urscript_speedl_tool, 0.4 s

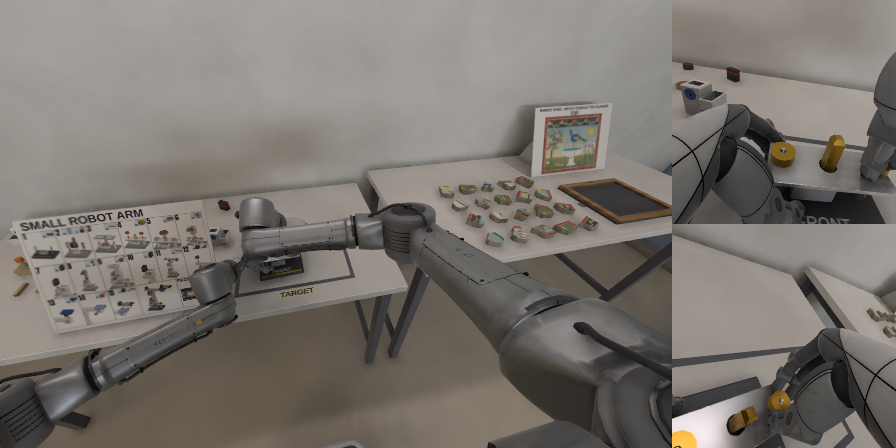R -135 563 533, -1 100 0, 59 1 81, 19, tips 16 33 134, 26 67 135, 6 68 135, -11 44 64. L -223 607 511, 56 73 39, 52 5 -85, 55, tips 13 -18 134, 25 -90 135, 7 -88 135, -11 -44 70. Base. Camera 637, 0 66 75, 100 0 0

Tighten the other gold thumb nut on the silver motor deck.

speedl(in_tool([-0.001, 0.001, 0.000, 0.00, 0.00, 0.00]), a=5) # right
rq_move(200) # right
set_thumb([-0.001, -0.004, 0.000]) # right
set_index([-0.002, 0.005, 0.001]) # right
set_middle([0.000, 0.005, -0.001]) # right
set_ring([0.000, 0.000, 0.000]) # right
speedl(in_tool([0.001, 0.000, 0.000, 0.00, 0.00, 0.00]), a=5) # left
rq_move(103) # left
set_thumb([0.000, 0.000, 0.000]) # left
set_index([0.000, 0.000, 0.000]) # left
set_middle([0.000, 0.000, 0.000]) # left
set_ring([0.000, 0.000, 0.000]) # left
set_base([0.000, 0.000, 0.000])
